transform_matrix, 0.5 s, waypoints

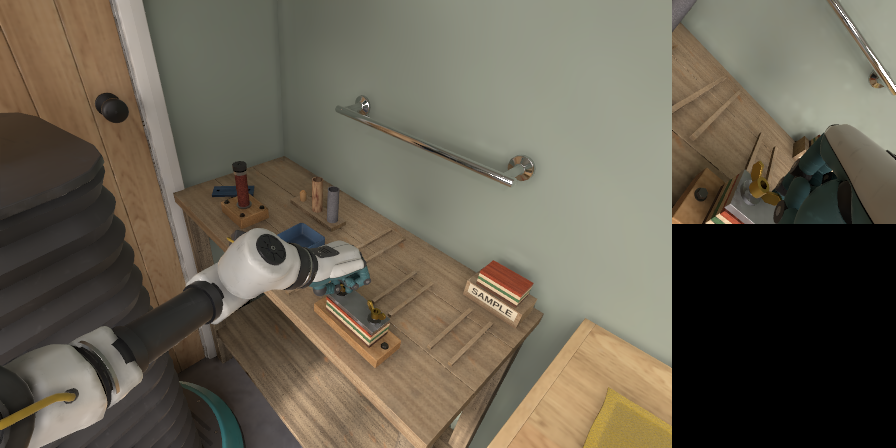R 343 -395 90, 29 -23 -93, 93 -16 34, 0, tips 21 44 81, 17 50 125, 6 43 74, -10 40 66, -22 38 59. Base. Camera -67 -632 572, 68 44 -59, 57 -82 4
matrix: 0.228 0.928 0.295 0.343 0.959 -0.161 -0.235 -0.395 -0.171 0.336 -0.926 0.090; gripper: 0.000; thumb: 0.021 0.044 0.081; index: 0.017 0.050 0.125; middle: 0.006 0.043 0.074; ring: -0.010 0.040 0.066; little: -0.022 0.038 0.059
base: 0.000 0.000 0.000

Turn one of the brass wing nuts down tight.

matrix: 0.239 0.924 0.299 0.353 0.955 -0.169 -0.242 -0.359 -0.174 0.343 -0.923 0.089; index: 0.017 0.051 0.125; ring: -0.010 0.040 0.067; little: -0.022 0.039 0.059
